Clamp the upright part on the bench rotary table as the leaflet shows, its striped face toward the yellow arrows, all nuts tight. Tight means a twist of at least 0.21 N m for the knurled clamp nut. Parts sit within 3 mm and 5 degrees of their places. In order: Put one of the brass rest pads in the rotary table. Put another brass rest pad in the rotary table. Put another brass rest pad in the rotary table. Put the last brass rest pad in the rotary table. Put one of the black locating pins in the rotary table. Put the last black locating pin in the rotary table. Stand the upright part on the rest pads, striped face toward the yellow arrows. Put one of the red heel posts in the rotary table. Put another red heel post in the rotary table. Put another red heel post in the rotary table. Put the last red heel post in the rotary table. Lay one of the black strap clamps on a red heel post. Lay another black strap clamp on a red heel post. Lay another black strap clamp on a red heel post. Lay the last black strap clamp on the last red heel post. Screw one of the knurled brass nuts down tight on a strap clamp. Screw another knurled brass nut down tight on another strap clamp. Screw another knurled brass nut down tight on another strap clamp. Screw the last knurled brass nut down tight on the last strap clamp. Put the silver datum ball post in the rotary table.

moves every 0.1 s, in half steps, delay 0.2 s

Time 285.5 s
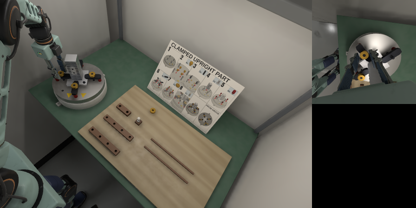C557 R402672399500600501521499598039e427557327

R498500501500396500500
R500500500500394500500
R500500500500392500500
R500502500498400501500
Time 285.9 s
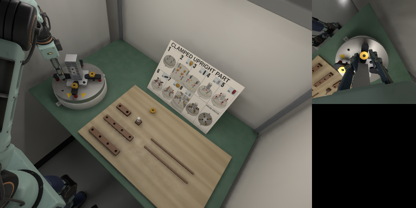C557 R402672399500600501444499583039e434560328

R500500500498438501500
R500500500500480500500
hold
hold
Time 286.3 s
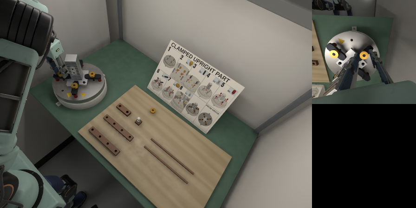C557 R402672399500600501407500538039e440563329

R500500500500524500480
R500500500500550500500
R500500500500576500500
R500500500500596500500
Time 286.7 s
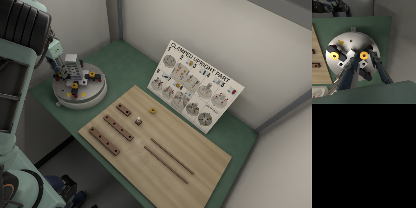C557 R402672399500600501413500549035e439563329

R500500500500604500500
R502500499502606499500
R502500499502606499500
R502500499500608500500
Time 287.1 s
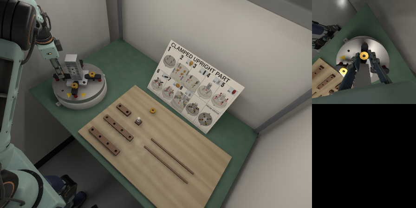C557 R402672399500600501467499594028e433560328

R502500499500606500500
R502500499500606500500
R502500499500606500500
R500500497499606498500
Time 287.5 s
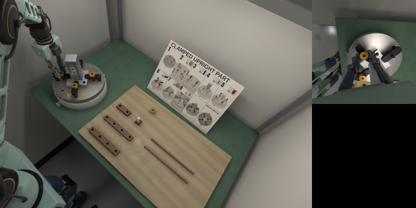C557 R402672399500600501546499589028e426557327

R500500497499606498500
R500500497500606500500
R500500497500606500500
R499500496500606500500
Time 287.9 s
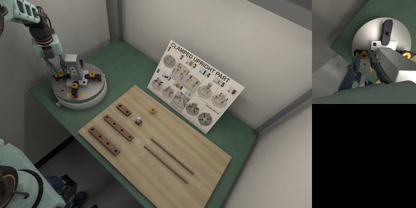C557 R402672399500600501596500528028e419555326

R499500496500606500500
R499500496498606501500
R498500497498608501500
R498500497500606500500
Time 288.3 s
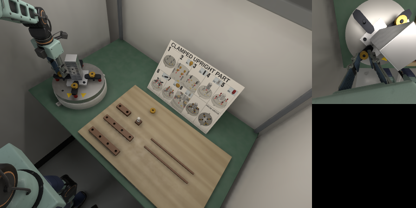C557 R402672399500600502586501449028e412554325

R498500497500604500500
R498500497500606500500
R496500498500608500500
R496500498500606500500
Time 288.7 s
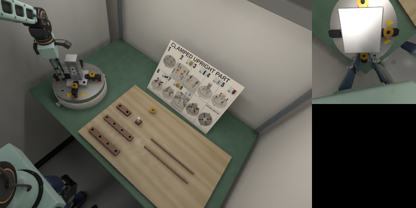C557 R402672399500600501522501402028e406554325

R497500500500606500500
R497500500500604500500
R497500500500606500500
R497500500500600500500
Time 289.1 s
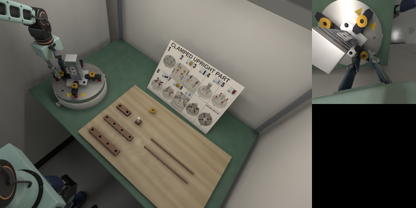C557 R402673399500600501444501417028e399555324

R497498500500562500500
R498498501500522500500
hold
hold
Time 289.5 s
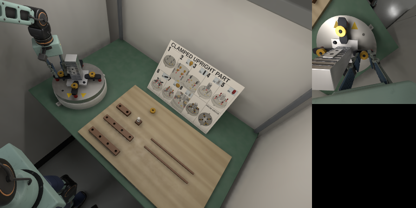C557 R402673399500600501408501461028e393557324

R498498501500476500510
R498498501500450500500
R498500501500426500500
R500502500500406500500
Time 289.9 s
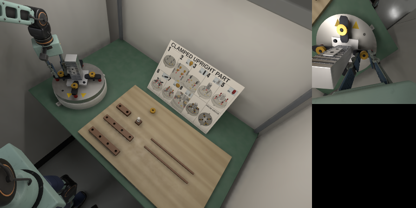C557 R402672399500600501413501451033e393557324

R502500499500398500500
R502500499500396500500
R500500500500396500500
R500500500500394500500
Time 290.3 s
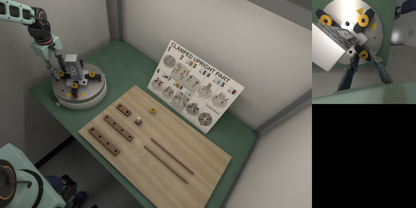C557 R402672399500600501466501406039e399555324

R500500500498394501500
R502500499498398501500
R500500500500398500500
R500500500500396500500
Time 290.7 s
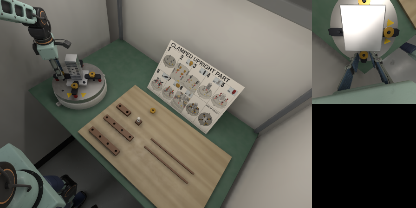C557 R402672399500600501544501410039e406554325

R500500500500394500500
R500500500500396500500
R500500500500396500500
R500500500500396500500
